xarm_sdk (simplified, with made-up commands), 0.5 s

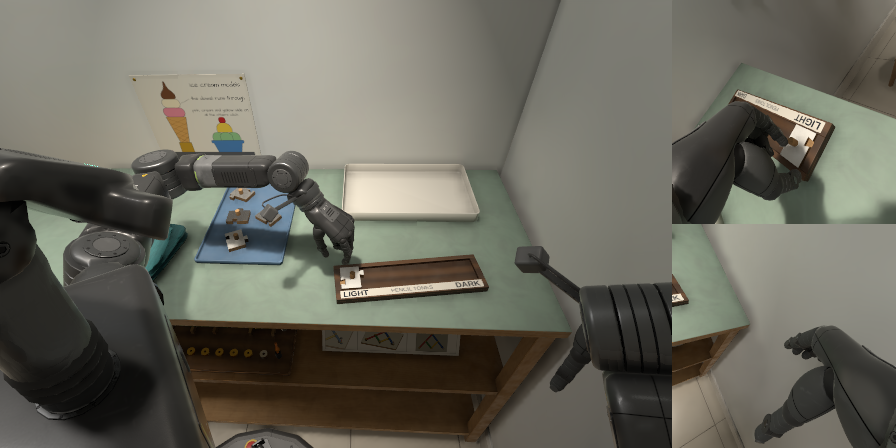R 544 -233 236, 0 0 -100, 100 0 0, 96, tips 15 -12 123, 21 106 124, 4 106 125, -13 107 122, -28 104 102. L 433 219 80, 2 -1 -100, -48 88 -2, 20, tips 15 -22 124, 15 -71 126, 7 -43 74, -10 -40 66, -21 -39 59. Base. Camera 165 -251 693, 37 63 -69, 85 -53 -3
right.set_servo_cartesian([544.2, -233.2, 235.8, -179.8, 0.0, 90.0])
right.set_gripper_position(850)
right.move_thumb(14.9, -12.0, 123.1)
right.move_index(21.1, 105.6, 124.2)
right.move_middle(3.9, 106.3, 125.3)
right.move_ring(-12.5, 106.7, 121.6)
right.move_little(-28.2, 104.3, 102.2)
left.set_servo_cartesian([432.7, 218.8, 79.7, -178.8, 0.6, -151.1])
left.set_gripper_position(176)
left.move_thumb(14.7, -22.3, 124.4)
left.move_index(14.9, -71.4, 125.6)
left.move_middle(6.6, -42.9, 73.5)
left.move_ring(-10.1, -40.3, 65.7)
left.move_little(-21.2, -39.5, 59.3)
base.move(0.0, 0.0, 0.0)

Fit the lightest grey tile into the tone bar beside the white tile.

right.set_servo_cartesian([543.5, -232.1, 236.5, -179.9, 0.0, 90.0])
left.set_servo_cartesian([346.6, 349.9, 85.0, -179.3, 0.2, -146.7])
left.set_gripper_position(178)
left.move_thumb(14.7, -22.4, 124.4)
left.move_index(14.8, -71.2, 125.6)
left.move_middle(6.6, -43.0, 73.8)
left.move_ring(-10.2, -40.3, 65.5)
left.move_little(-20.8, -39.5, 59.4)
base.move(-0.1, 0.2, 0.0)
